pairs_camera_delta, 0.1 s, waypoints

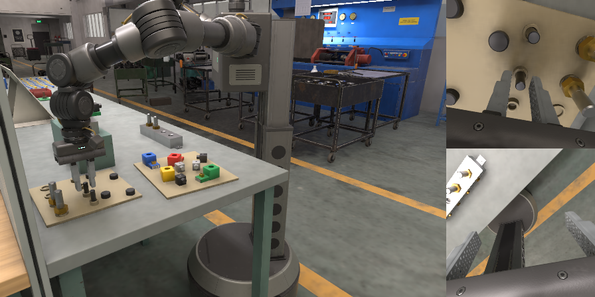R -254 -408 1425, 0 94 33, -13 -33 94, 110. L -358 92 821, 0 94 33, -77 21 -60, 24. Base. Camera 1253, 0 -94 -33

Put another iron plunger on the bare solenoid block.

R: position x=-1 y=-1 z=+0 | L: position x=+0 y=+0 z=+0 rotation rx=+0.2 ry=+0.3 rz=+0.1 grip=-24 | base forward=+0 left=+0 turn_left=+0.0
